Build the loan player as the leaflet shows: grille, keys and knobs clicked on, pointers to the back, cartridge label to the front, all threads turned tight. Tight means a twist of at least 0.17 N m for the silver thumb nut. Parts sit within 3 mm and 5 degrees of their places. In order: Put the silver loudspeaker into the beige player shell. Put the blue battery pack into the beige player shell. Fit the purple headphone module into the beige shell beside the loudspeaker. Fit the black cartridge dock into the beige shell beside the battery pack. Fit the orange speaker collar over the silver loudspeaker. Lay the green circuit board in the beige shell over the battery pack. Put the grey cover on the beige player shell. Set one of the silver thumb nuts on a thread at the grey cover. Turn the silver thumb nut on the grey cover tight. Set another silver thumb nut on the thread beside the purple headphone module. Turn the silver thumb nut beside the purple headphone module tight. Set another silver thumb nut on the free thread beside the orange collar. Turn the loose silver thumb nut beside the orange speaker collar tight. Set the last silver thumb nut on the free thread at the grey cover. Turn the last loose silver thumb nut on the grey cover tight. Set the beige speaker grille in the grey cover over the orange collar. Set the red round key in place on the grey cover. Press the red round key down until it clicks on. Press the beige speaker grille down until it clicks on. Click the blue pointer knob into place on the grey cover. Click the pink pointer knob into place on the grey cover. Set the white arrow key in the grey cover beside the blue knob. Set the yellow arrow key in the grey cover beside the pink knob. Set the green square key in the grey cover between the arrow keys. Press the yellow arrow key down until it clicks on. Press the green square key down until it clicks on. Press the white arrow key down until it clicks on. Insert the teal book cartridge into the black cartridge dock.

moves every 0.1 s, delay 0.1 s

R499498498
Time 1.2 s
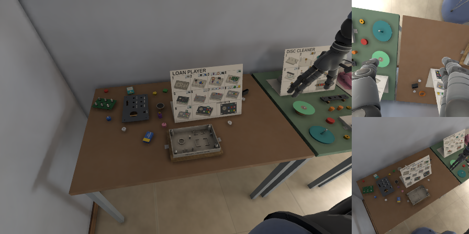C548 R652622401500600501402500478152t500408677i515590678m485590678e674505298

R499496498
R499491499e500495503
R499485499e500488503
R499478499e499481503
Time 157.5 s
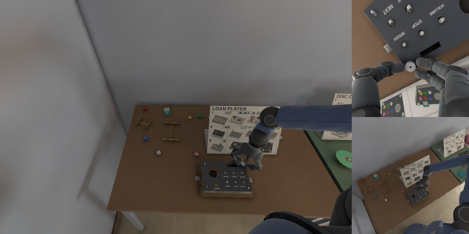C548 R589716359499600502415499553023t500476659i515521660m485522661e674575314

R499499499500451500500
R499498499501451500500
R499498499501452500500
R499499499500452500500e500497501
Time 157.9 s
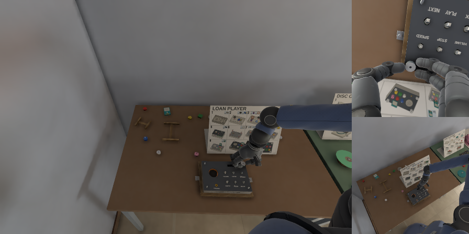C548 R589716359499600502401500484022t500477659i515522660m485521660e674574314

R499499499500451500500
R499498499500451499500
R500498498501451499500
R499498499501451500500e500496501
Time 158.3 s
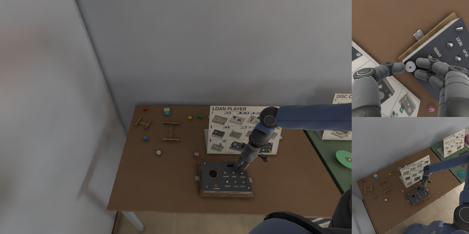C548 R589716359500600502436501423022t500477659i515522660m485521660e673574315

R499499499500451500500
R499498499500451500500
R500499498500451500500
R500499498500451500500
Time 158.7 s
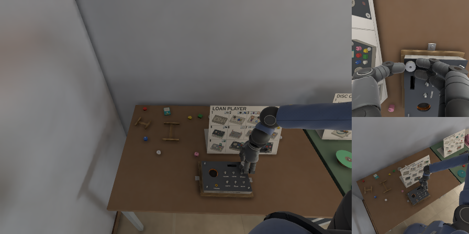C548 R589716359499600502503502400022t500477659i515522660m485521660e673573316

R499499499500451500500e500496502
R499498499501451500500
R499498499501452500500
R499499498500451500500
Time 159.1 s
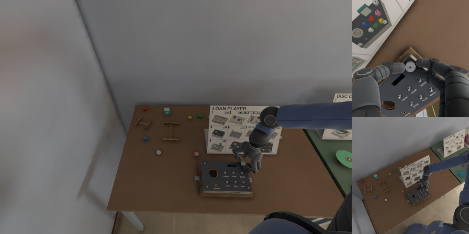C548 R589716359499600502568502427022t500477659i515522660m485521660e673572316

R499499499500451500500
R499498499501451500500e498497502
R499498499501451500500
R499498499500451500500
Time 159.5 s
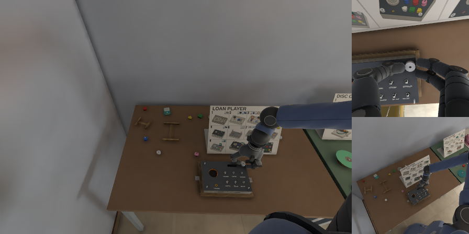C548 R589716359499600502600501490022t500477659i515522660m485521660e673571317

R500499499500451500500
R499499499501452500500
R499499499501464500500e499496502
R499498499500483499500
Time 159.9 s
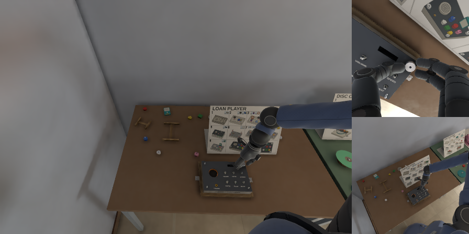C548 R589716359499600502583500556022t500477659i515522660m485521660e673571317

hold
R499499498500500500500
R500499498
hold
